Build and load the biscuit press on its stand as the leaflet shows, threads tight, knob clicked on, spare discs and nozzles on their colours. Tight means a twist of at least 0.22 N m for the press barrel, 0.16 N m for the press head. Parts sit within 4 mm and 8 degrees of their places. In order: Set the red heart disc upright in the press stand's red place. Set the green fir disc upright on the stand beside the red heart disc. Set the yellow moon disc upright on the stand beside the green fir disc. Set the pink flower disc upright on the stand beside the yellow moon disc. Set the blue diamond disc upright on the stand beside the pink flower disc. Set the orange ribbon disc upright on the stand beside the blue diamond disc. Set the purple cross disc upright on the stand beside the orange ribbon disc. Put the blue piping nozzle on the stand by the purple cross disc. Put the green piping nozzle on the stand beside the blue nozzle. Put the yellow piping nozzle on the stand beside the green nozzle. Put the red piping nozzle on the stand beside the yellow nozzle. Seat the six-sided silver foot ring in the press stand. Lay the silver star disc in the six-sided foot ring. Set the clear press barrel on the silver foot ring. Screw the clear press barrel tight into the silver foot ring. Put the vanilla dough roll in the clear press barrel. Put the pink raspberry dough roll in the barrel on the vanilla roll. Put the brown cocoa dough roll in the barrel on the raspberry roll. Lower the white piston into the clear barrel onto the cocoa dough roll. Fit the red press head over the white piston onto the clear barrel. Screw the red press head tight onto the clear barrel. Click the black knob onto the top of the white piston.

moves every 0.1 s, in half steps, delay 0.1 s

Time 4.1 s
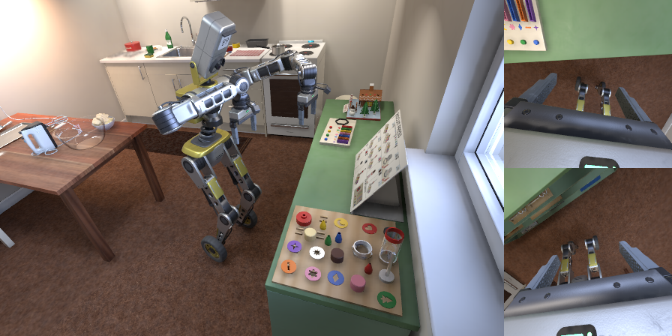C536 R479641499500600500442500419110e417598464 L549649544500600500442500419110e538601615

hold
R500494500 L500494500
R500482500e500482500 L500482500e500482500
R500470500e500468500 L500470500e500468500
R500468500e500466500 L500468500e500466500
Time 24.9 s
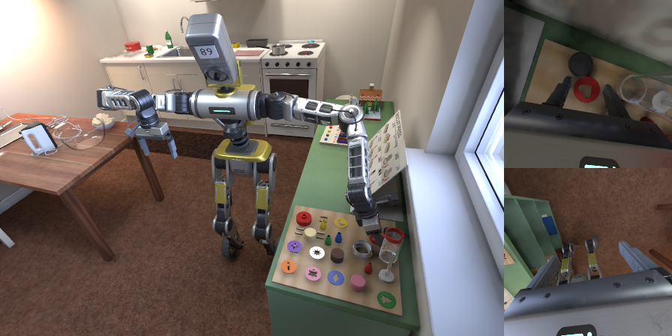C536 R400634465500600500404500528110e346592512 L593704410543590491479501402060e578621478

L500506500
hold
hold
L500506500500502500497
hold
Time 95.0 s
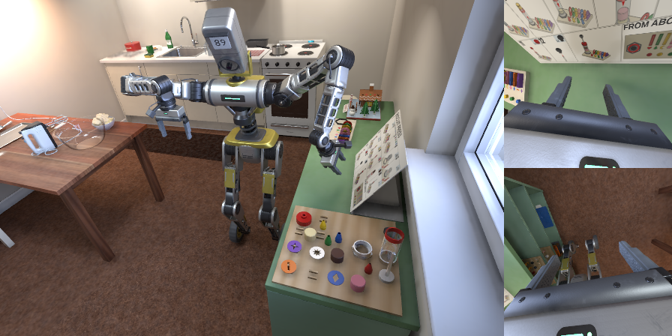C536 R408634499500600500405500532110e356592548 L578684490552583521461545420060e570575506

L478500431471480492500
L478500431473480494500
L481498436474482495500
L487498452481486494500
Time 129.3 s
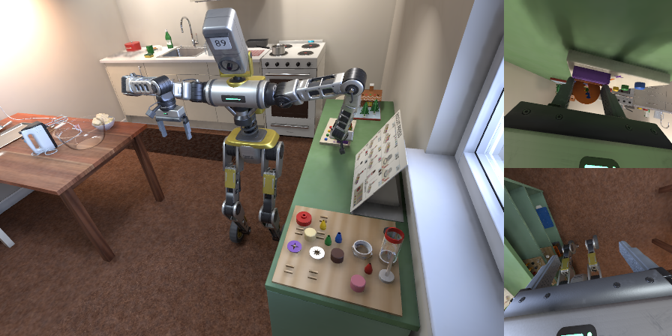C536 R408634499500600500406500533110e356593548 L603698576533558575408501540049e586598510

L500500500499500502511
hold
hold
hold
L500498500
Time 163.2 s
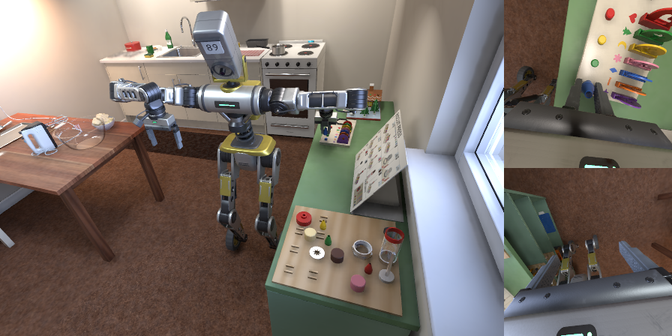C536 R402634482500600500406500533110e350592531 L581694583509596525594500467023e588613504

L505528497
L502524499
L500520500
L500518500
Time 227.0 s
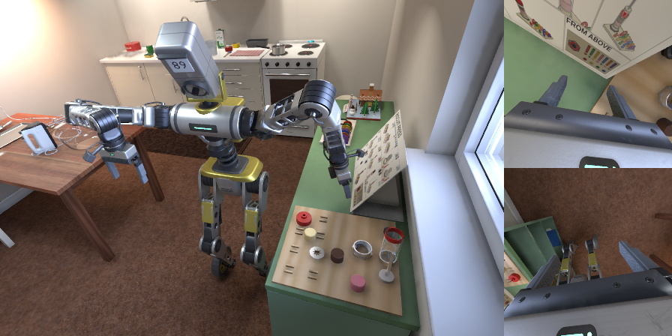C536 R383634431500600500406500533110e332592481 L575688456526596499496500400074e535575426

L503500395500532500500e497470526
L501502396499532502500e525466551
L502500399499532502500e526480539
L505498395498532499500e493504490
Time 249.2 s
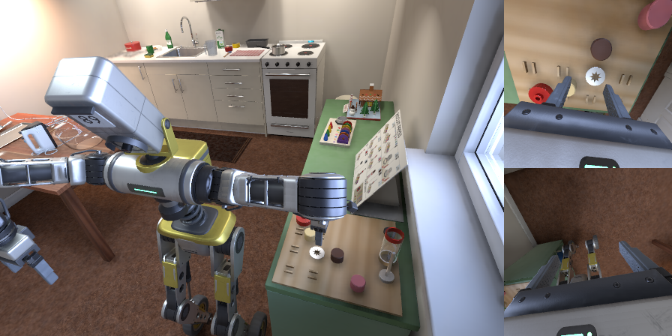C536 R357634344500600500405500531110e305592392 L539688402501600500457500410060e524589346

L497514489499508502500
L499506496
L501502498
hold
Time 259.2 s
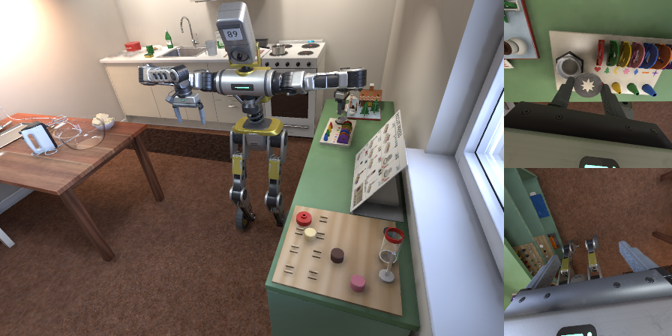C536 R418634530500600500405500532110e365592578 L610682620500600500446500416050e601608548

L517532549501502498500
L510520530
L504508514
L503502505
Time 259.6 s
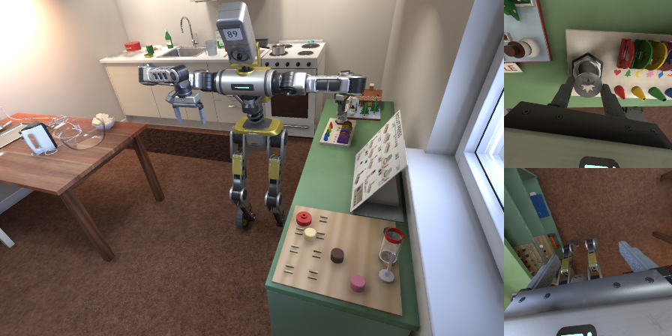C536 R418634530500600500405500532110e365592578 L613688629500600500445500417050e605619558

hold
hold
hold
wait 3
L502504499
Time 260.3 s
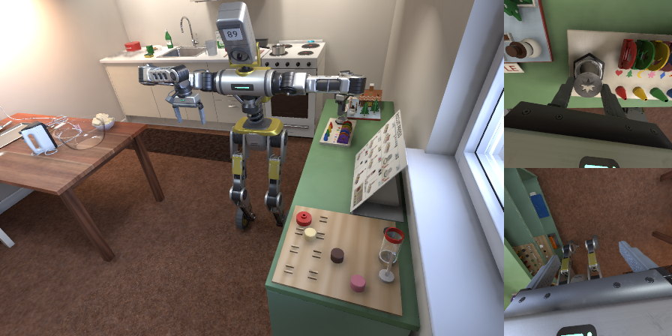C536 R418634530500600500405500532110e365592578 L613688629501600500445501417050e605620559

L505510497
L507520496501502502500
L510526495
L507526496
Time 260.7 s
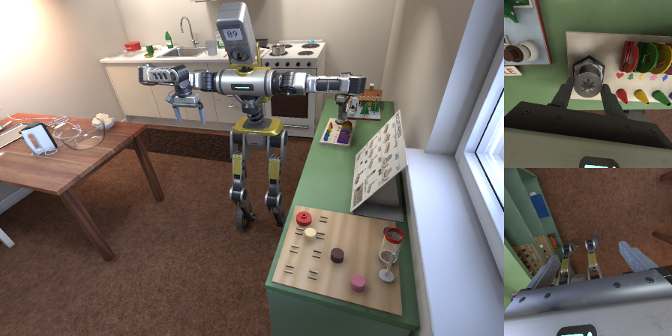C536 R418634530500600500405500532110e365592578 L614691629500600501444501417050e605620559

L505524497
L502518499
L500510500
hold
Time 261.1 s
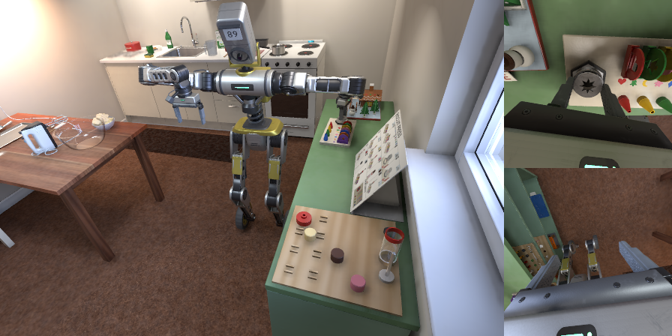C536 R418634530500600500405500532110e365592578 L615696628500600501444501417050e605621559

hold
hold
L500500500500500500510
hold
hold
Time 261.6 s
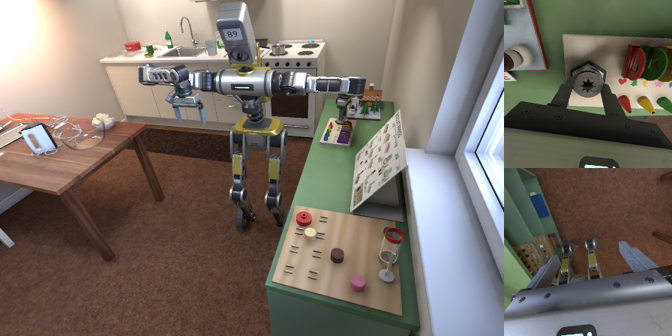C536 R418634530500600500405500532110e365592578 L615696628500600501444501417061e605621559

hold
L500496500
L500490500
L502478492498500499508
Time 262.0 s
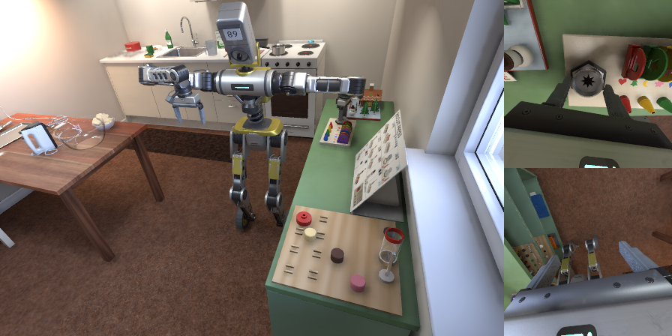C536 R418634530500600500405500532110e365592578 L615696628500600501444501417060e605621559

L506466479497500497500
L511462455495502494500
L518464430493502490500
L522468411491502487500
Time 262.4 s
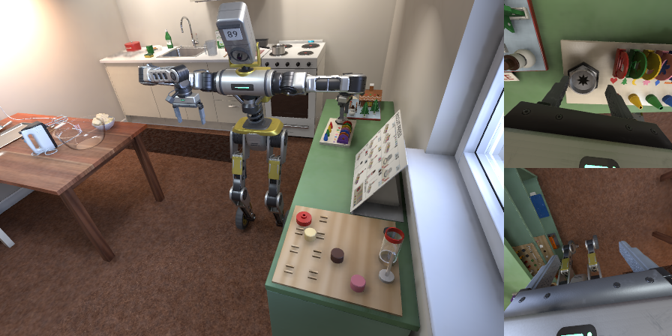C536 R418634530500600500405500532110e365592578 L617690623502600499444500417068e604616555

L523470400489504486500
L523470398487504486500
L525472399487504486500
L525474401489504486500
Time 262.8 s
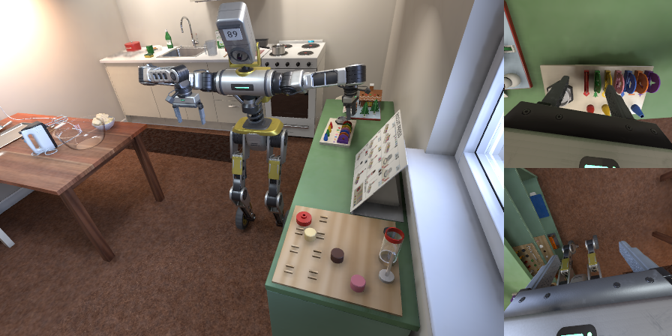C536 R418634530500600500405500532110e365592578 L621683603512599491442500419068e597601543

L523474407489502486500
L518478424491502487500
L513484448494502492500
L508490471497502497500
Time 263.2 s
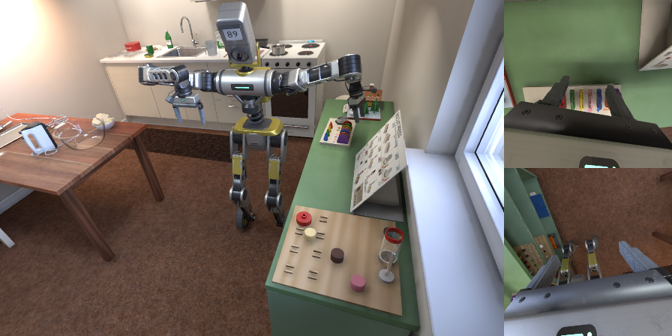C536 R417634530500600500405500532110e365592578 L626677583522596484440500420068e588590535

L503496488
L501500496498500499500
hold
hold
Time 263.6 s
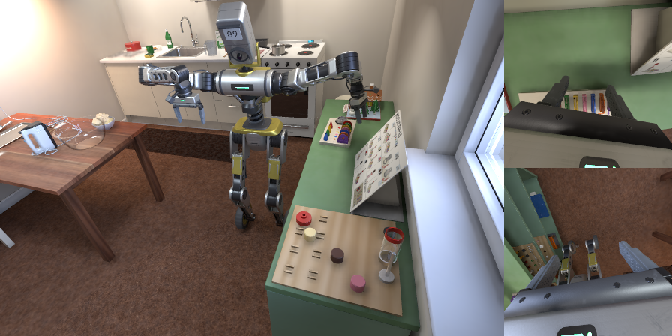C536 R418634530500600500405500532110e365592578 L627676580523596482439500420068e586588533

B501500500
B505500500
B512500500
B519500500
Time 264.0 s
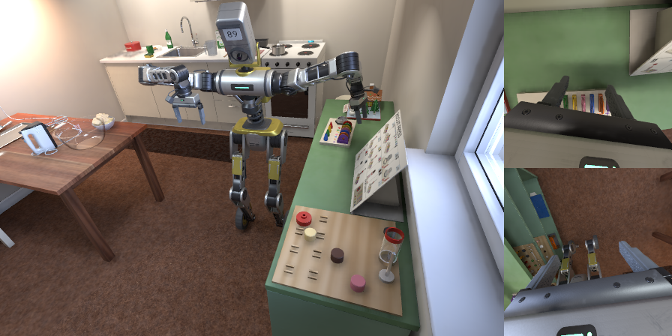C536 R417634529500600500405500532110e365592577 L627676578523595482440500420068e586588533

B526500499
B532500499
B537500499
B543500499
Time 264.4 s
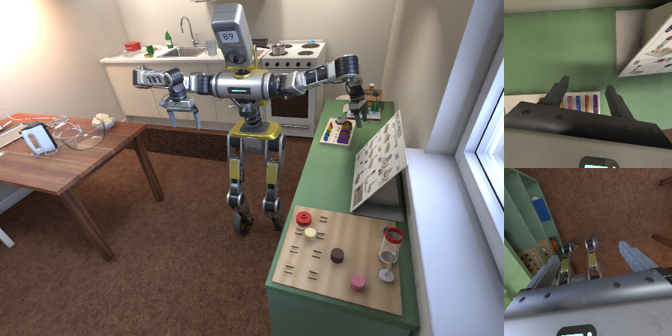C536 R413634517500600500405500532110e362592568 L623676567523595482439500420068e582588523

B548500499
B553500499
B557500499
B561500499
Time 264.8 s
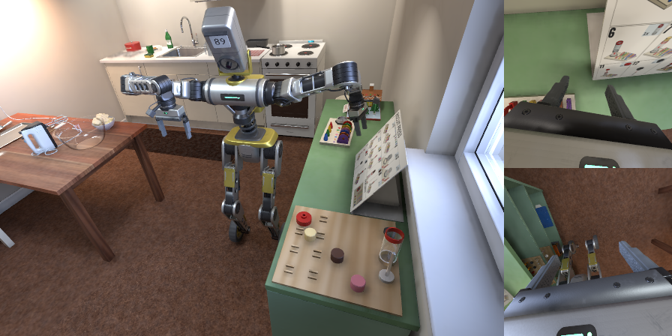C536 R406634497500600500405500532110e355592549 L616676546523595482439500421068e576588503

B565500499
B568500499
B570500499
B571500499
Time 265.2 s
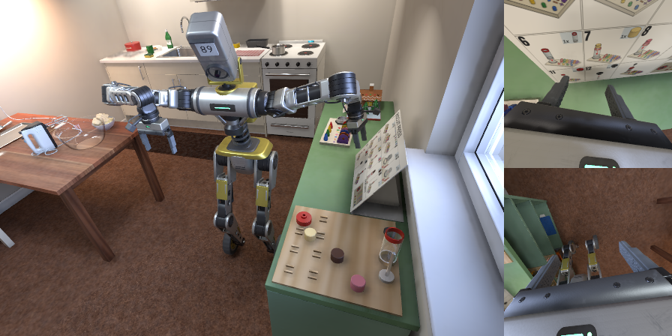C536 R397634470500600500405500533110e346592523 L607676519523596482439500421068e567588477

B572500499
B573500498
B574500498
B573500499
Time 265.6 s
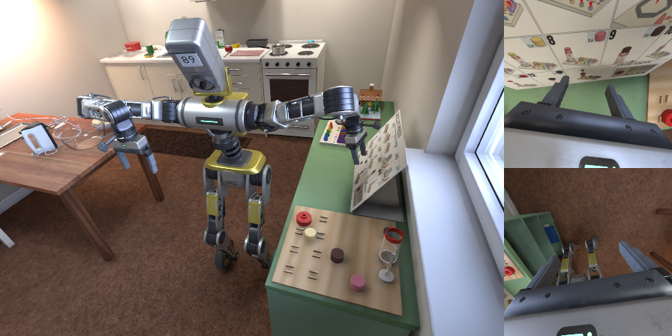C536 R386634441500600500406500533110e336592494 L596676488523596482438500421068e556588447

B572500499
B570500499
B568500499
B565500499
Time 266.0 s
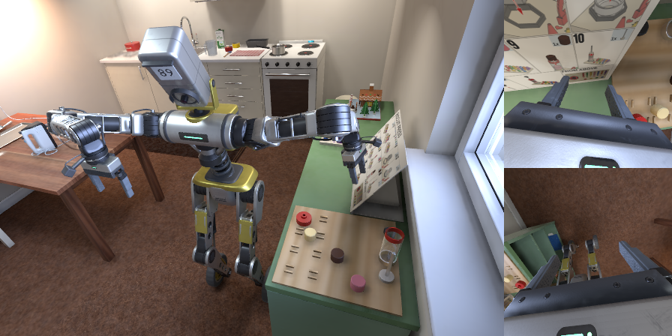C536 R376634412500600500406500533110e326592465 L586676458523596482438500421068e545588417

B561499499
B557499499
B553500499
B549500499
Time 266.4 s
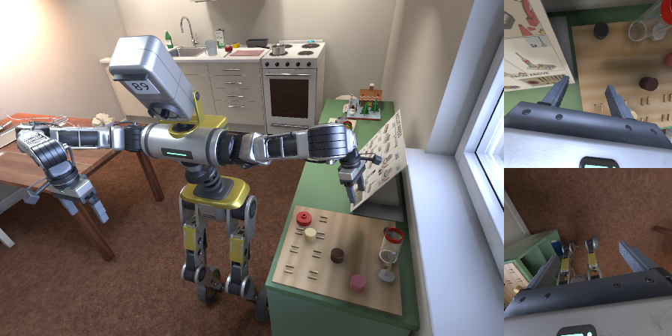C536 R368634390500600500406500534110e316592440 L578676436523596482438500421068e536588391

B544500499
B538500499
B532500499
B526500499
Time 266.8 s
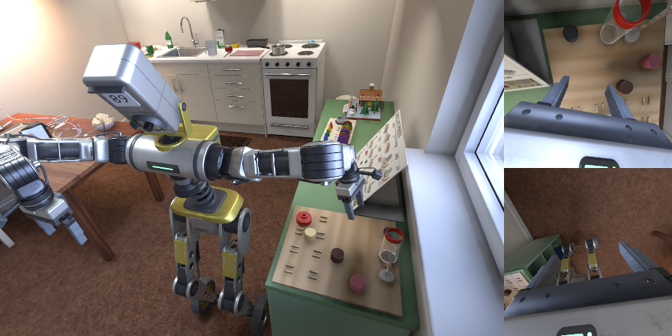C536 R360634370500600500406500534110e310592422 L571676416523596481438500422068e529588373

B519500500
B513500500
B507500500
hold
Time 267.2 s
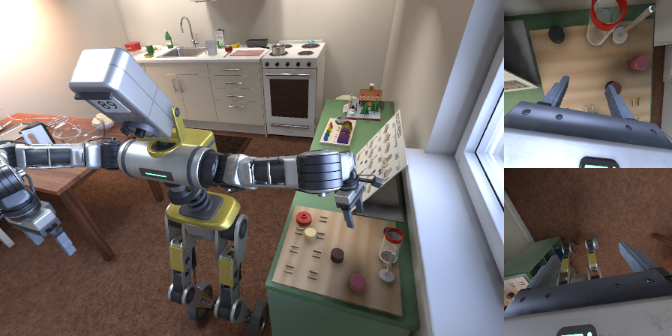C536 R358634363500600500406500534110e307592413 L568676409523596481438500422068e526588364

hold
L502500501
L511496491499500498500
L523490479497500495500
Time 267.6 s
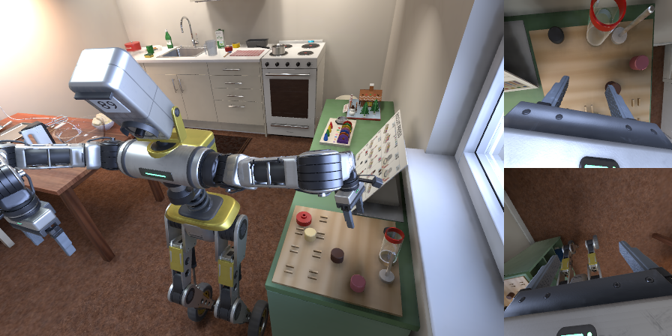C536 R358634364500600500406500534110e307592413 L569676408523595481438500422068e526588364

L542480462494500492500
L561472449491500489500
L569468441489500486500
L567468442489500486500
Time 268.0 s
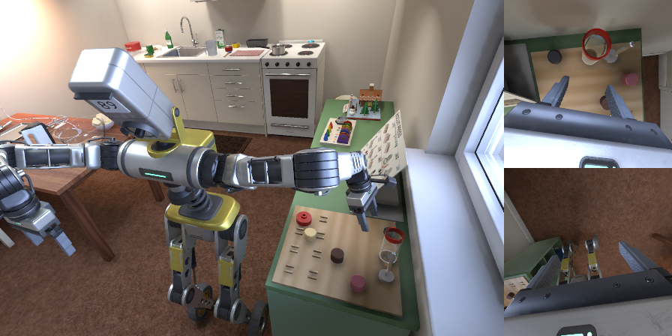C536 R358634363500600500406500534110e307592413 L577672401528593477438500422068e524586363

L556474452491500489500
L544480465494500492500
L527488479495500494500
L511494491
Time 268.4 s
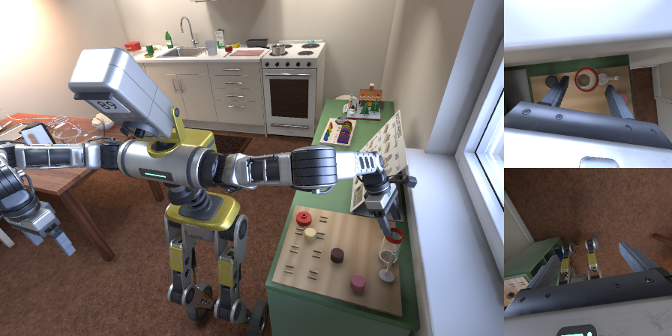C536 R358634363500600500406500534110e307592413 L590666390536589471438500422068e523584362

L503498497
L500500500
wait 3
L502508499
L507518498
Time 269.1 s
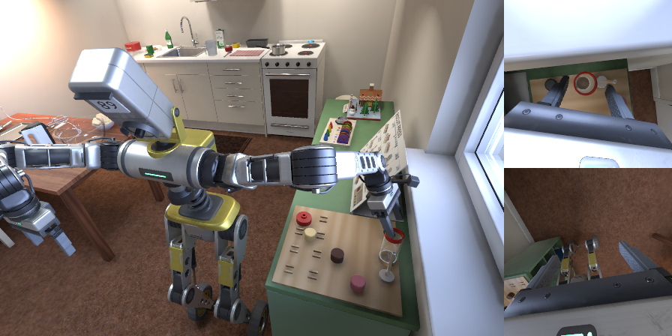C536 R358634363500600500406500534110e307592413 L591666389537588471438500422068e523584363

L509532496
L507544496501500498500
L505548497
L502544501
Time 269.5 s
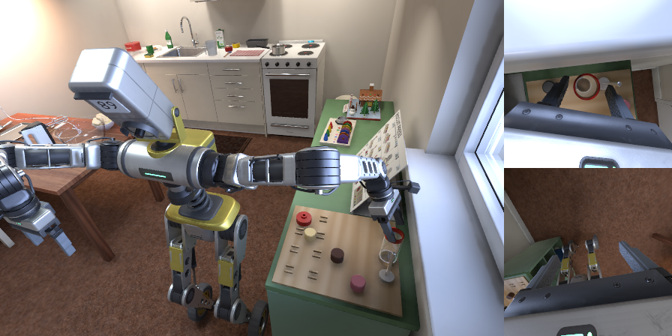C536 R358634363500600500406500534110e307592413 L592672389537588471438500422068e526587364

L499536502
L500526500
L501516498
L500508500
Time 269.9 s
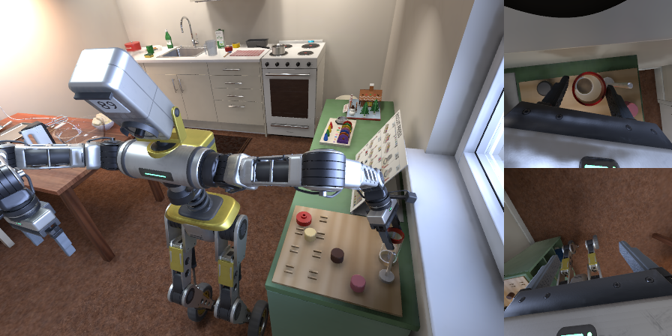C536 R358634363500600500406500534110e307592413 L592680389537588471438500422068e529589366

hold
hold
L500500500500500500460
L500500500500500500460
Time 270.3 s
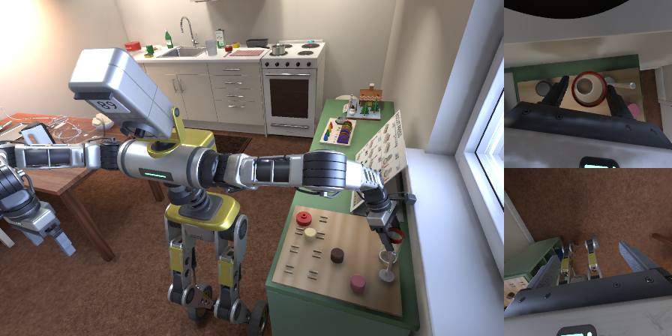C536 R358634363500600500406500534110e307592413 L592681389537588471438500422068e529590366

L500500500500500500460
L500500500500500500490
L500500500500500500490
L500500500500500500490
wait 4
L500494500
L498484501
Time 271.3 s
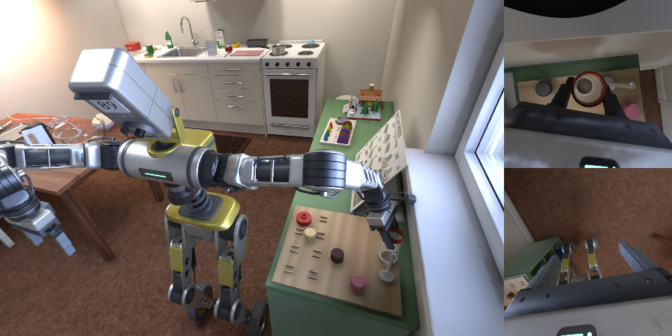C536 R358634363500600500406500534110e307592413 L592681389537588471438500422051e529590366

L490466507500494500500
L476450518500488500500e473480480
L460440530500480500500
L449438539500472500500
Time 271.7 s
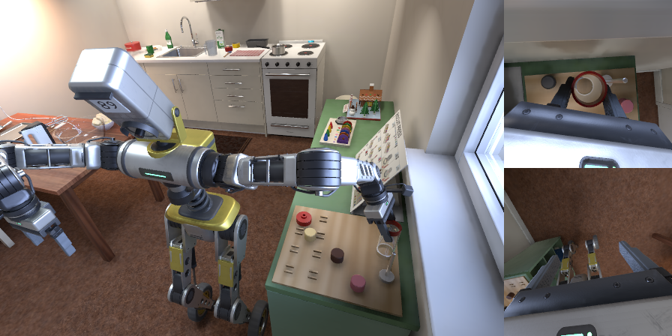C536 R358634363500600500406500534110e307592413 L589673392539588473443500418051e526587363

L440438547500468500500
L435438550500466500500
L435438550500464500500
L438440549499466502500
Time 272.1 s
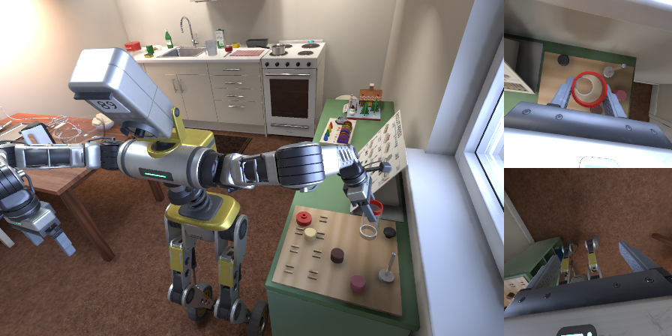C536 R358634363500600500406500534110e307592413 L578661400544588482461500408051e516579359

L438442549499466502500
L438442549500466500500e465506471
L439442547502468501500e473524465
L443446544502470501500e481522474
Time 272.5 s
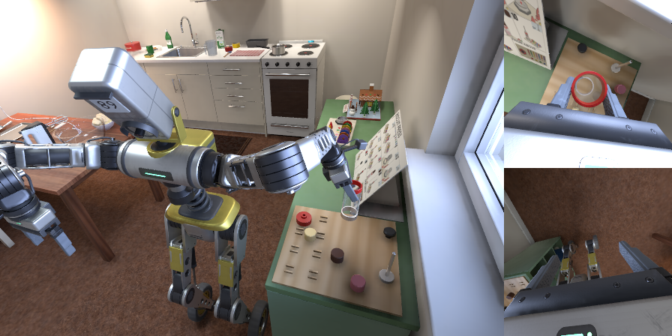C536 R358634363500600500406500534110e307592413 L562647412548588495489500401051e506576354

L457460533500476500500e494522484
L474474524500486500500e508528488
L488488511499494502500e510522493
Le505508497
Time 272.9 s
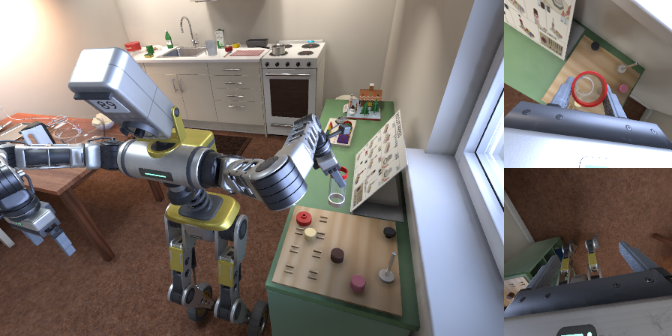C536 R358635363500600500406500534110e307592413 L554639418548588502503500400051e504582349

hold
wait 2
B497500500
B491500500
B484500500
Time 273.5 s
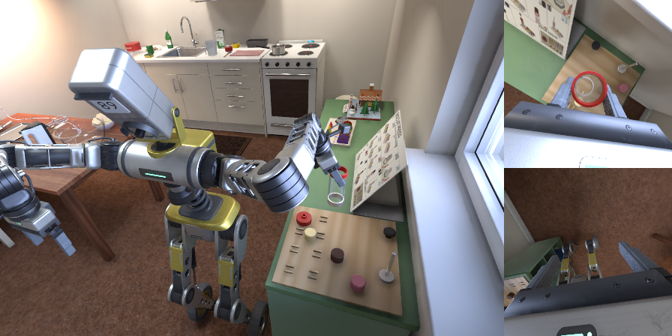C536 R358634363500600500406500534110e307592413 L554639418547588502504500400051e505583350

B477500501
B470500501
B464500501
B458500500
